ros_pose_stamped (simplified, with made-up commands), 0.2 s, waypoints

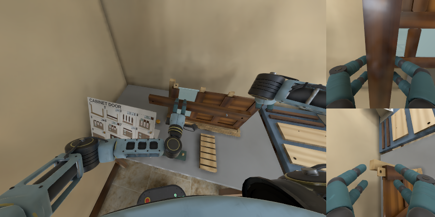R 405 -532 1120, 29 -76 -59, -67 28 -69, 54, tips 19 -35 131, 19 35 131, -19 35 131, -19 -35 131. L 476 -157 1051, 92 -38 0, 0 0 -100, 42, tips 18 28 130, 19 -30 131, -19 -30 131, -19 28 130. Base. Camera 129 -15 1464, 63 -10 -77, -16 -99 0
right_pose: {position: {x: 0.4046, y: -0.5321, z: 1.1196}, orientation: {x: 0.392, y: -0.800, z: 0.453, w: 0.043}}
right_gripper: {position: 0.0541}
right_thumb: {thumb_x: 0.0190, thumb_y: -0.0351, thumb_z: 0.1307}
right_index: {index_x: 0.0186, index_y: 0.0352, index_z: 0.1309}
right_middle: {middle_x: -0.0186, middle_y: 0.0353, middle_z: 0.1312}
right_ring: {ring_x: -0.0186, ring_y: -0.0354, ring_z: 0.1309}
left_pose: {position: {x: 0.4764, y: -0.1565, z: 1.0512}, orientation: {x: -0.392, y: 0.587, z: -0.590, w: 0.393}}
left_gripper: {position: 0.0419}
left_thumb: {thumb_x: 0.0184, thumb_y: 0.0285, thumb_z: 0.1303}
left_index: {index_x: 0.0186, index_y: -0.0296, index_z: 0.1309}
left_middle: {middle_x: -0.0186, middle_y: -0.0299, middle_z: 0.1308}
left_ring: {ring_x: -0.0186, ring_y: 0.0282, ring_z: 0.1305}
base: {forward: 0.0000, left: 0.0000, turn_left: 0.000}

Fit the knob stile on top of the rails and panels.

right_pose: {position: {x: 0.4156, y: -0.4776, z: 1.1236}, orientation: {x: 0.428, y: -0.847, z: 0.314, w: -0.025}}
right_gripper: {position: 0.0544}
right_thumb: {thumb_x: 0.0190, thumb_y: -0.0352, thumb_z: 0.1308}
right_index: {index_x: 0.0186, index_y: 0.0351, index_z: 0.1310}
right_middle: {middle_x: -0.0186, middle_y: 0.0355, middle_z: 0.1312}
right_ring: {ring_x: -0.0186, ring_y: -0.0360, ring_z: 0.1310}
left_pose: {position: {x: 0.4762, y: -0.1564, z: 1.0518}, orientation: {x: -0.394, y: 0.585, z: -0.591, w: 0.392}}
left_gripper: {position: 0.0273}
left_thumb: {thumb_x: 0.0185, thumb_y: 0.0021, thumb_z: 0.1213}
left_index: {index_x: 0.0186, index_y: 0.0129, index_z: 0.1104}
left_middle: {middle_x: -0.0196, middle_y: 0.0139, middle_z: 0.1079}
left_ring: {ring_x: -0.0186, ring_y: -0.0115, ring_z: 0.1117}
base: {forward: -0.0001, left: 0.0000, turn_left: 0.000}
